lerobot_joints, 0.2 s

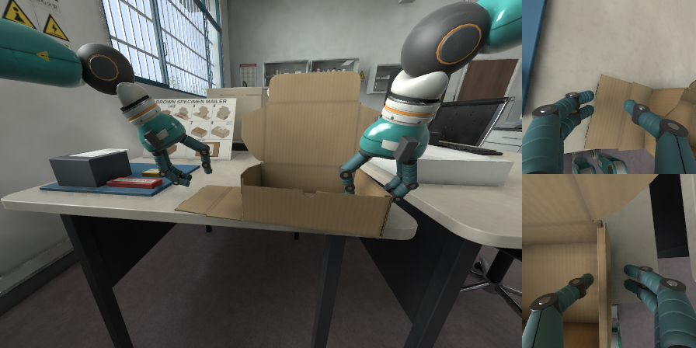R joints 121 68 -102 118 -108 61 -3, 523 -160 41, 32 3 -95, -7 -100 -6, 42, tips 0 -30 146, 12 29 146, -12 29 147. L joints 80 81 -56 112 -100 53 -28, 563 214 54, 37 -35 -86, 9 -91 41, 42, tips 0 30 145, 12 -29 147, -12 -29 147. Torso joints 369. Base. Head 7 18. Camera 186 11 184, 94 11 -31, 12 -99 0
{"right_j1.pos": 120.7, "right_j2.pos": 68.0, "right_j3.pos": -101.9, "right_j4.pos": 118.3, "right_j5.pos": -107.7, "right_j6.pos": 60.6, "right_j7.pos": -2.6, "right_grip.pos": 34, "right_thumb_x.pos": 0.0, "right_thumb_y.pos": -30.4, "right_thumb_z.pos": 145.6, "right_index_x.pos": 11.5, "right_index_y.pos": 28.8, "right_index_z.pos": 146.4, "right_middle_x.pos": -11.5, "right_middle_y.pos": 29.2, "right_middle_z.pos": 146.6, "left_j1.pos": 79.5, "left_j2.pos": 80.7, "left_j3.pos": -56.2, "left_j4.pos": 112.0, "left_j5.pos": -100.0, "left_j6.pos": 52.8, "left_j7.pos": -27.6, "left_grip.pos": 33, "left_thumb_x.pos": 0.0, "left_thumb_y.pos": 30.0, "left_thumb_z.pos": 145.2, "left_index_x.pos": 11.5, "left_index_y.pos": -28.9, "left_index_z.pos": 146.5, "left_middle_x.pos": -11.5, "left_middle_y.pos": -29.0, "left_middle_z.pos": 146.7, "t1.pos": 368.9, "forward.pos": 0.0, "left.pos": 0.0, "turn_left.pos": 0.0, "pan.pos": 6.8, "tilt.pos": 18.3}

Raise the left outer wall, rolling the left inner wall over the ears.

{"right_j1.pos": 120.6, "right_j2.pos": 68.0, "right_j3.pos": -101.9, "right_j4.pos": 118.3, "right_j5.pos": -107.7, "right_j6.pos": 60.6, "right_j7.pos": -2.6, "right_grip.pos": 33, "right_thumb_x.pos": 0.0, "right_thumb_y.pos": -30.5, "right_thumb_z.pos": 145.6, "right_index_x.pos": 11.5, "right_index_y.pos": 28.2, "right_index_z.pos": 146.3, "right_middle_x.pos": -11.5, "right_middle_y.pos": 28.8, "right_middle_z.pos": 146.7, "left_j1.pos": 79.5, "left_j2.pos": 80.7, "left_j3.pos": -56.2, "left_j4.pos": 112.1, "left_j5.pos": -100.0, "left_j6.pos": 52.8, "left_j7.pos": -27.5, "left_grip.pos": 33, "left_thumb_x.pos": 0.0, "left_thumb_y.pos": 30.1, "left_thumb_z.pos": 145.2, "left_index_x.pos": 11.5, "left_index_y.pos": -29.1, "left_index_z.pos": 146.5, "left_middle_x.pos": -11.5, "left_middle_y.pos": -29.4, "left_middle_z.pos": 146.6, "t1.pos": 368.8, "forward.pos": 0.1, "left.pos": 0.0, "turn_left.pos": 0.0, "pan.pos": 6.8, "tilt.pos": 18.2}
